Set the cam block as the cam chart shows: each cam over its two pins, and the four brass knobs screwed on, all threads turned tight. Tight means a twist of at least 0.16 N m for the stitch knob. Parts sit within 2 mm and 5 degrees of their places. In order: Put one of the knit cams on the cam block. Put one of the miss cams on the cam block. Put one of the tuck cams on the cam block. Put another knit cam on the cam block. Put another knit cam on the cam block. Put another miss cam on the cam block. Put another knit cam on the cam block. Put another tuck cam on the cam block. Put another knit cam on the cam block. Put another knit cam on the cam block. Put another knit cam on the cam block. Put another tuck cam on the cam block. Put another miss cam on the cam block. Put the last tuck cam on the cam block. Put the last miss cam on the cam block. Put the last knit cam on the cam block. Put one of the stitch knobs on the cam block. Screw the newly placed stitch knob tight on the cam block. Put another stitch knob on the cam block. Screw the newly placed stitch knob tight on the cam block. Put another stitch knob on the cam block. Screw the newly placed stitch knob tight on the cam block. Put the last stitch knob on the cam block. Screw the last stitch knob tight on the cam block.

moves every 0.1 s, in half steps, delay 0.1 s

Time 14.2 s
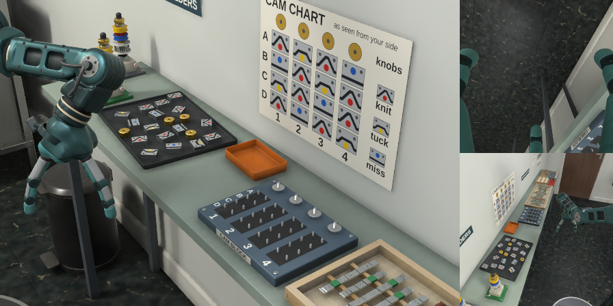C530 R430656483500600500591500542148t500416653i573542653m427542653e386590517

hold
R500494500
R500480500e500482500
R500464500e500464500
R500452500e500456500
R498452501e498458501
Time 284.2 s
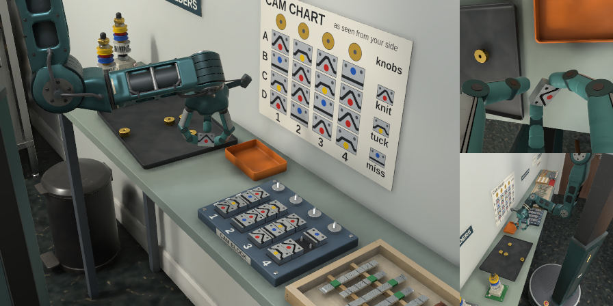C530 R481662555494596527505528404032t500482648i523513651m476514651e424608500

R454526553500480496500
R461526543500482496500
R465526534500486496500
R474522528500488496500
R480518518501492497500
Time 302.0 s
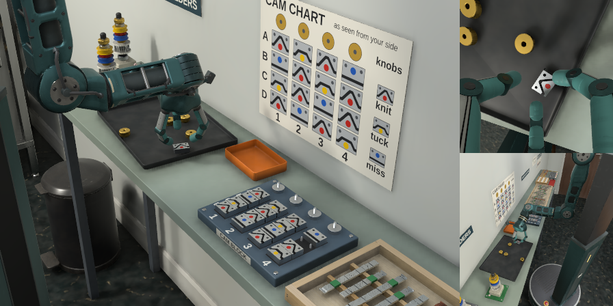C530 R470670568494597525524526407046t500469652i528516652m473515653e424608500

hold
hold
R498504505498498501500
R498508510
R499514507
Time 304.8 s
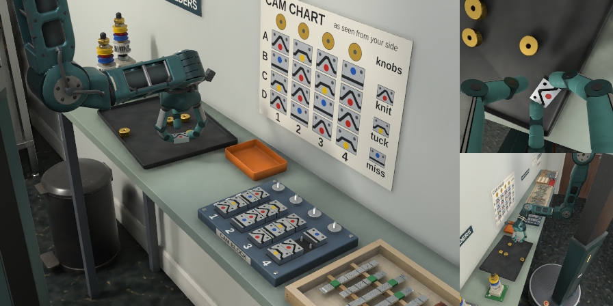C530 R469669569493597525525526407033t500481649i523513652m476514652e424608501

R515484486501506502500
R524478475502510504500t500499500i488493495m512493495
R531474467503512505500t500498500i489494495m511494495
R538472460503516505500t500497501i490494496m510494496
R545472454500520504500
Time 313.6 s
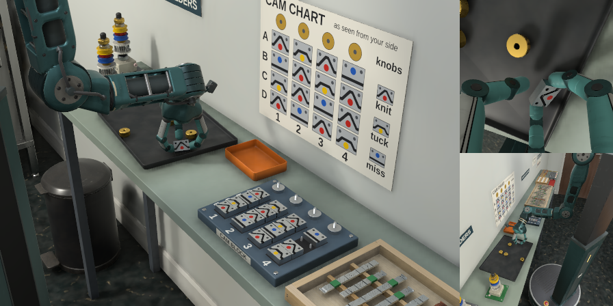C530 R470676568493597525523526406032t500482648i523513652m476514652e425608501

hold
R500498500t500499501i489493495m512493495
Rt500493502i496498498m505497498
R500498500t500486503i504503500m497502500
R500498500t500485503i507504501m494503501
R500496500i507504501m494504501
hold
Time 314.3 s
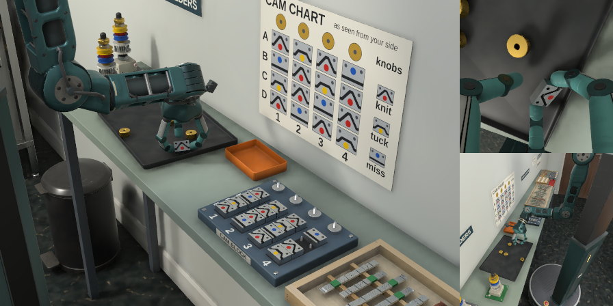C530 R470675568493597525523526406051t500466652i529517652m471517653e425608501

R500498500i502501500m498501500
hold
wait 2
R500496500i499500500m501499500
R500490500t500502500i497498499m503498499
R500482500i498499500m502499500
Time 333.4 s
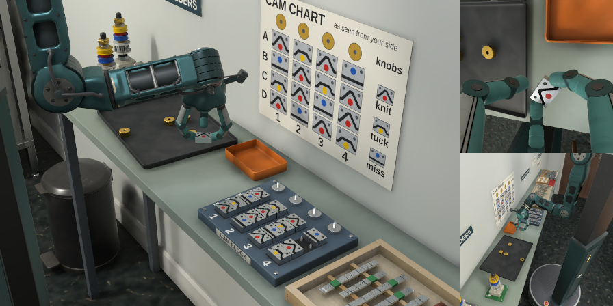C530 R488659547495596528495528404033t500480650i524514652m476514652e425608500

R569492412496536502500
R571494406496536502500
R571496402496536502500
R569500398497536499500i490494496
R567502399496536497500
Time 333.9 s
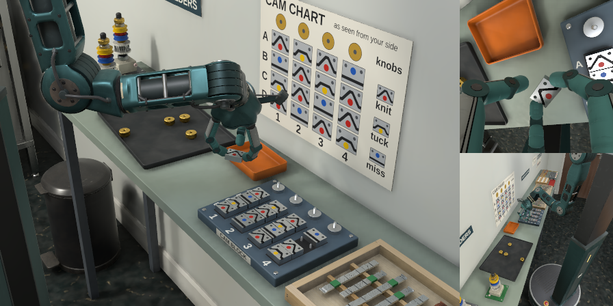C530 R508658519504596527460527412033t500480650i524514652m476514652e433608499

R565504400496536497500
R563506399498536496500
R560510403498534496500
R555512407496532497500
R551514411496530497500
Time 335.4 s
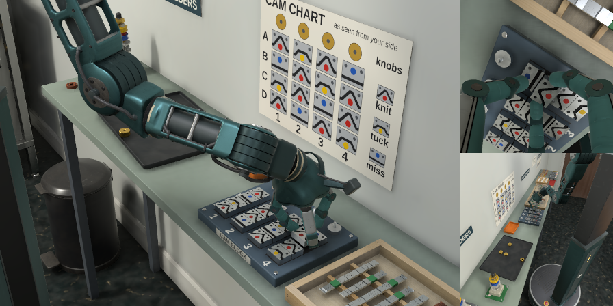C530 R534668472520597514420525445033t500480650i524514652m476514652e452602484

R498504501
R499510503
R499514503
R500514500
R500512500499500498500
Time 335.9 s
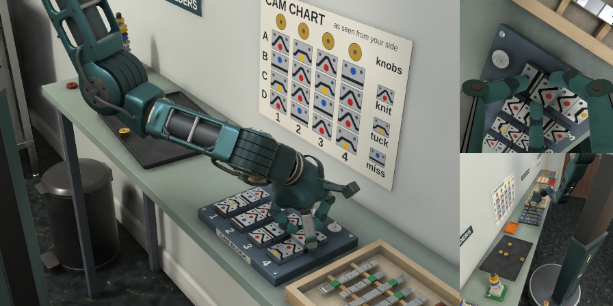C530 R534670472520597514420525445033t500480650i524514652m476514652e452601484

R500510500
hold
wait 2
R500500500
Rt500496501i494496498m506497498
R500498500t500490502i501501499m499501499
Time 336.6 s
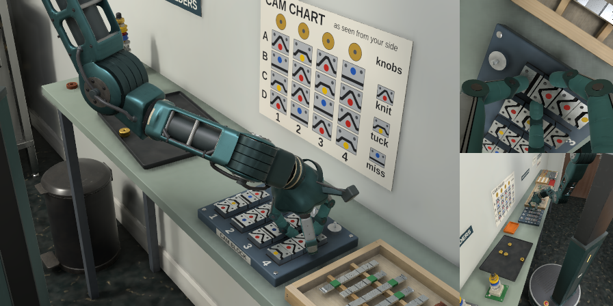C530 R534672472521597514420525445034t500480650i524514652m476514652e452601484

Rt500486503i506503501m494504501
Rt500488502i506504501m493504501
R500496500i506503501m493504501
Ri503501500m493504501
hold
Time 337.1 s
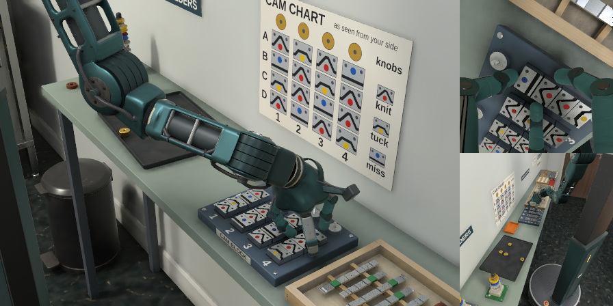C530 R535671472521597514420525445053t500465652i531518653m471517652e452601484

Rm495503501
hold
Rt500503500i497499500m499500501
R499498503t500508500i493496500m506497501
R499492503t500504500i498499500m501500500
R500482500t500502499i497498499m503498499
R501474502498498501500t500502499i496498499m504498499
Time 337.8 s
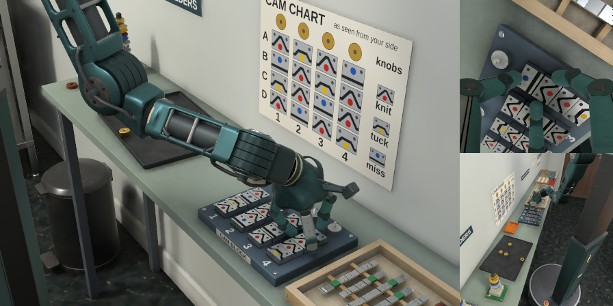C530 R534668472521597514420525445044t500470652i527515652m474515652e452602485

R500472513494486501500
R497474530487472500500t500500501i499500501m500500501
R496480546478456500500t500503501i497498501m503498501
R494484561473444500500
R491486573471432499500t500505500
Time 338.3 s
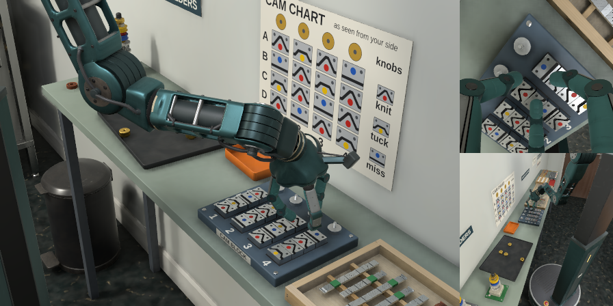C530 R533663483518598503446513417035t500474653i522513653m478512653e451602489

R488488581468422498500t500503499i496498498m504498498
R484490592467414496500t500502500i499499500m501500500
R480492598466410494500
R477494604468406493500
R472496609470404492500
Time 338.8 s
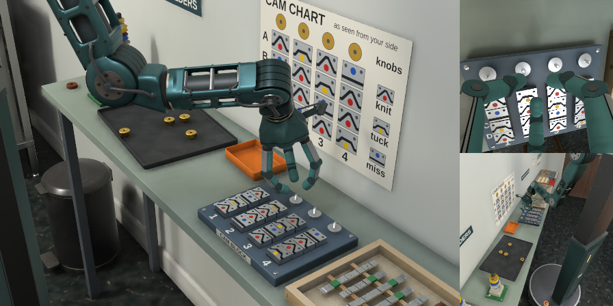C530 R529660506525596490516486402031t500476652i521512653m479512653e451603498

R469498612472402491500
R466498614475402490500
R463498613476400487500
R459498613478400486500
R455498615480400485500
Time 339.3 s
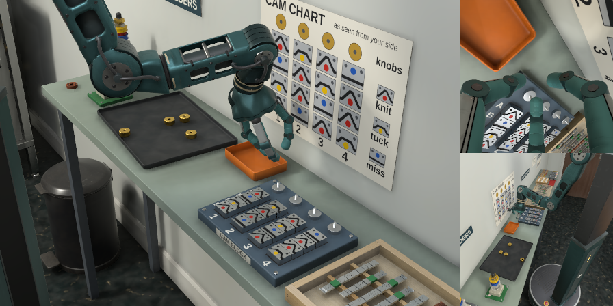C530 R519660540544590501585459468031t500476652i521512653m479512653e448604508

R452498614480400485500
R448500609480400485500
R448500605481402487500
R444502600481402487500
R440502597479400488500
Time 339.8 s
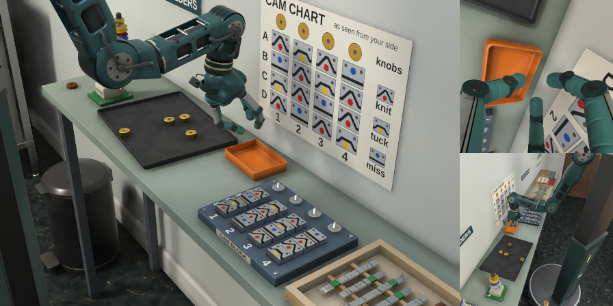C530 R506660566545586523573450546031t500476652i521512653m479512653e444604518

R435504591473400491500
R432504586470402492500
R428504577467404496500
R426506568464406499500
R424508559463412502500
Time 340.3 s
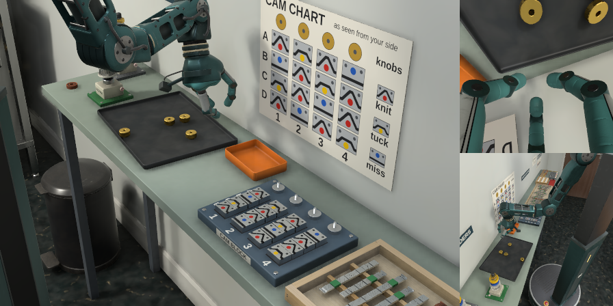C530 R485661590521594528494473596031t500476652i521512653m479512653e441600531

R424512550463416502500
R426518540466420503500
R431524531469426506500
R438526523473434508500
R444526518477442507500
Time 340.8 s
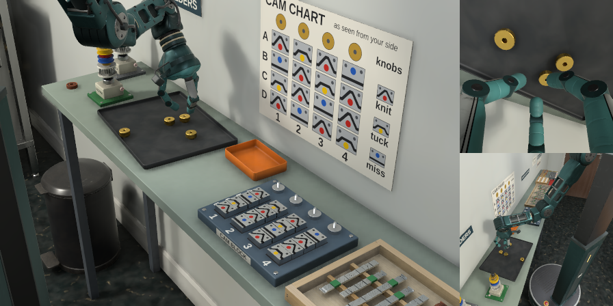C530 R466667598504600507433497574031t500476652i521512653m479512653e436595544

R454524511483454506500
R466522507489466505500
R481512502495482503500
R494504501498494501500
hold
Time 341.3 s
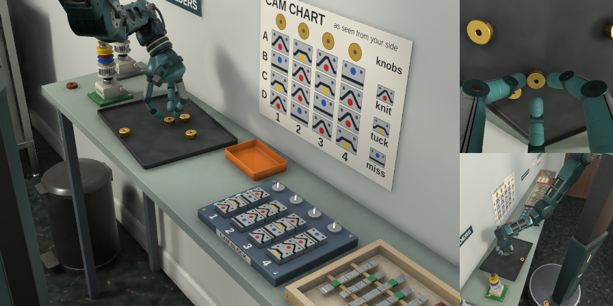C530 R460671599500600500419501558031t500476652i521512653m479512653e433592549

hold
R502512499
R504526498503500501500
R502526499
R500518500
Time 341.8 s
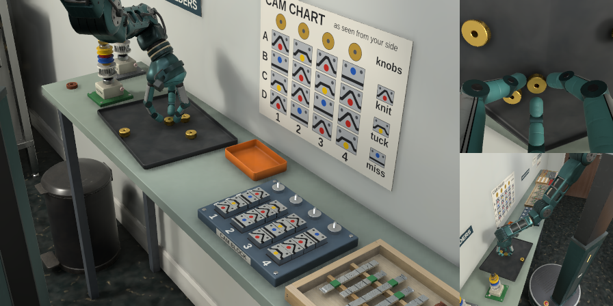C530 R460675599500600501419499558031t500476652i521512653m479512653e433591550

R500510500
hold
hold
hold
Rt500505500i495497500m505497500
R500502500
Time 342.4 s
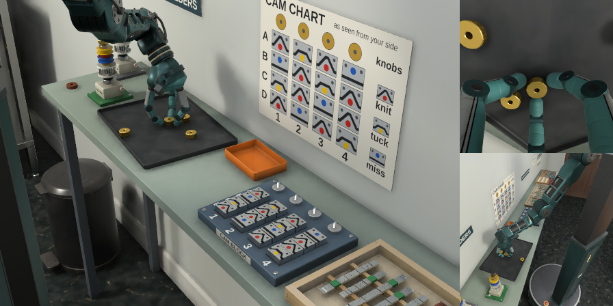C530 R460676599500600501419499558029t500477652i520511653m480511653e434591550

Rt500505500i495497500m505497500
R500500500t500502499i496498498m504498498
Rt500506497i490494495m510494495
Rt500510495i486492492m514492492
R500492500i487493493m513493493
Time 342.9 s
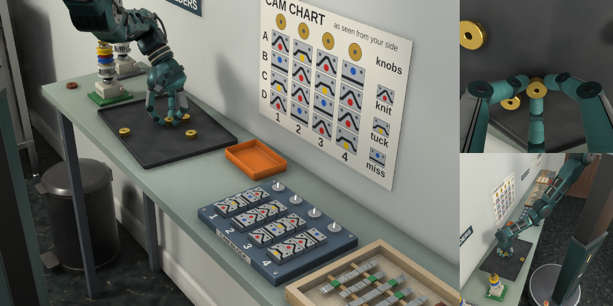C530 R460676599500600501419499558021t500482652i516509652m484509652e434591550

R500480500t500510495i486492492m514492492
R500468500t500511494i485491491m515491491
R499462498t500512495i484491491m516491491
R499474498t500512494i483490490m517490490
Rt500514493i482489489m519489489
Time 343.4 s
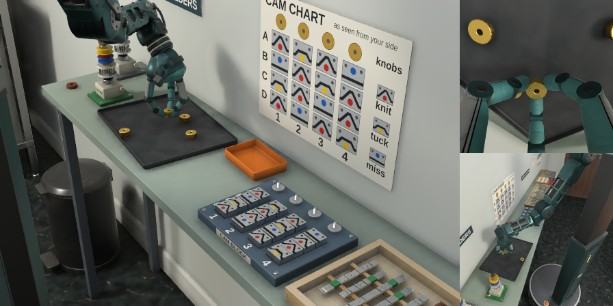C530 R460669599500600501419499558020t500482651i516509652m484509652e433593547

R500498500m518489489
hold
hold
hold
hold
Re499514498
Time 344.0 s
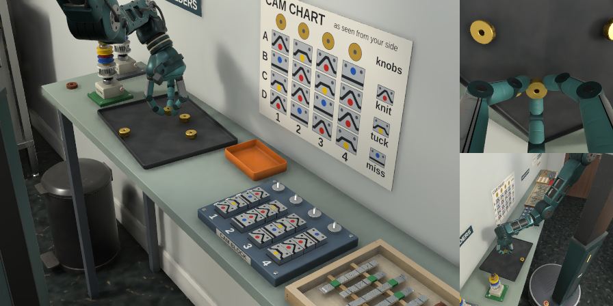C530 R460669599500600501419499558020t500482651i516509652m484509652e433593547

R501498502e500528496
Re499536494
Re499540494
Re499542494
Re500542496
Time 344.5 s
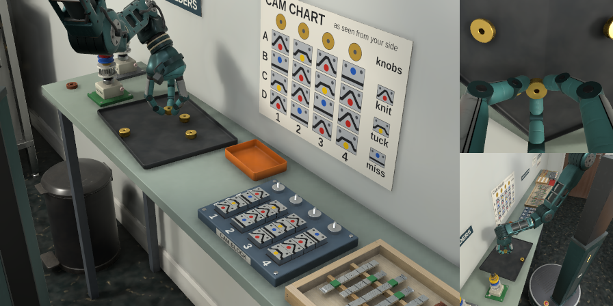C530 R460669599500600501419499558020t500482651i516509652m484509652e433603545

Re499538498
R499500498e500532500
R500502500e500524500
Re501516502
hold
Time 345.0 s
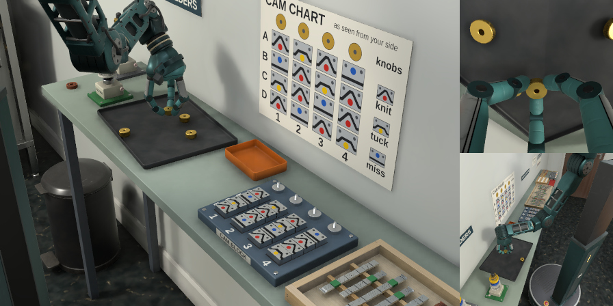C530 R460670599500600501419499558020t500482651i516509652m484509652e432611544

hold
hold
hold
R507494497499496503500
R514488493495494504500
R524482486495490507500
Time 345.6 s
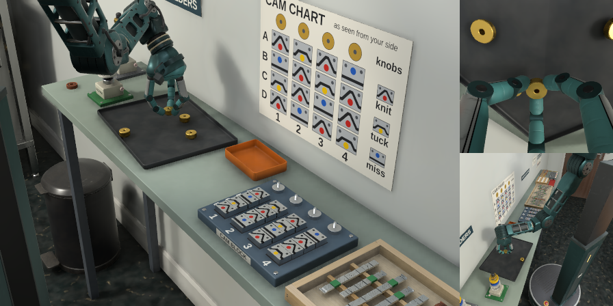C530 R461669599499600500418499557020t500482651i516509652m484509652e433610545

R531478481495488509500
R538478473495488509500
R542478467494488510500
R550480456493488512500
R557484448493488512500
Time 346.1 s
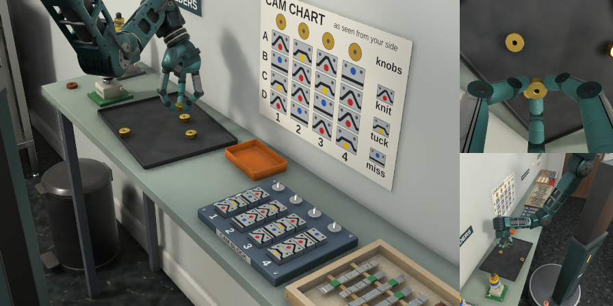C530 R471663592490599494413494548020t500482651i516509652m484509652e439611541

R564488438494490510500
R567490430495490509500
R570490420495492509500
R574492414496492506500
R574494409496492506500
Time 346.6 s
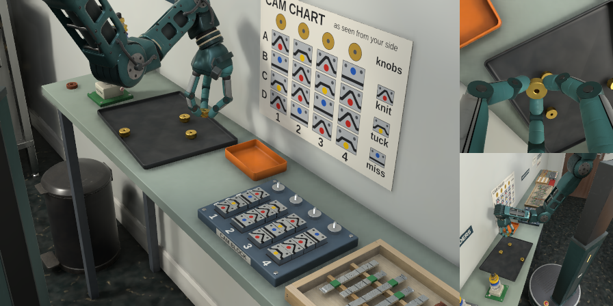C530 R490660571481597488409487540020t500482651i516509652m484509652e447614532

R575496406497494504500
R577498401499494503500
R575498398498494501500
R576498395499494498500
R574498396499492498500
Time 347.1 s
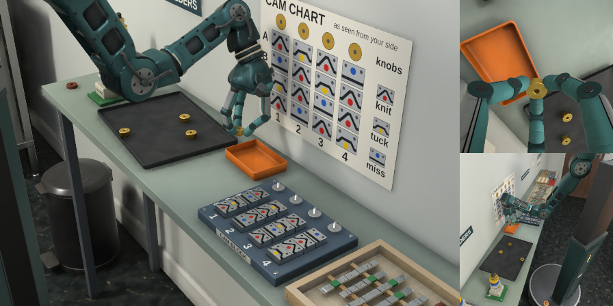C530 R510659544479597486407485535020t500482651i516509652m484509652e453615521

R573500394501492497500
R572500395500494496500
R568502397501496493500
R564502398503496492500
R560504403505496491500
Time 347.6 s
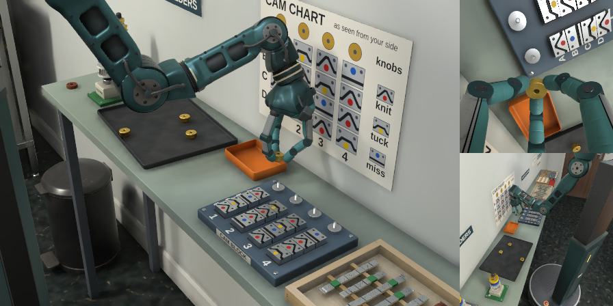C530 R529659516483598487405488529020t500482651i516509652m484509652e460615511

R554504405505496491500
R549506412506496490500
R545508418507498488500
R540510426507500488500
R532512433508502489500
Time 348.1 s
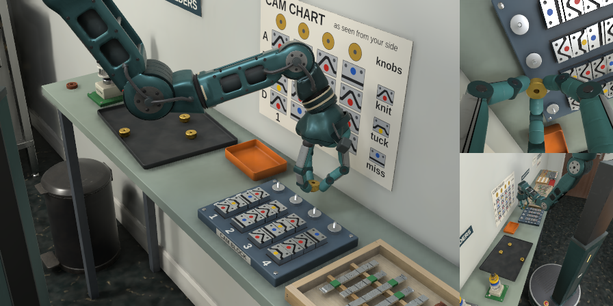C530 R542662493492599493404494527020t500482651i516509652m484509652e465613501

R524516444508502489500
R519518456508502489500
R513516467507502492500
R508514476506502495500
R505508487
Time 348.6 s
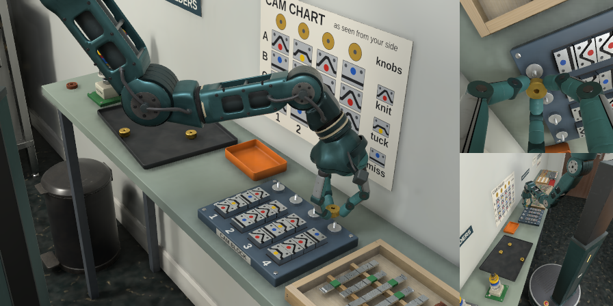C530 R547666482499600500404499528020t500482651i516509652m484509652e465612495

hold
R501500502499500498500i482488489m518489489
hold
hold
R500504500
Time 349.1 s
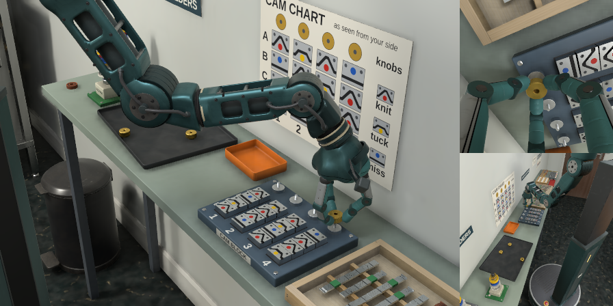C530 R548666481500600500404500528020t500482651i516509652m484509652e465612494

R498508501498500501500
R499512503
R501512502
R500510500
R500506500
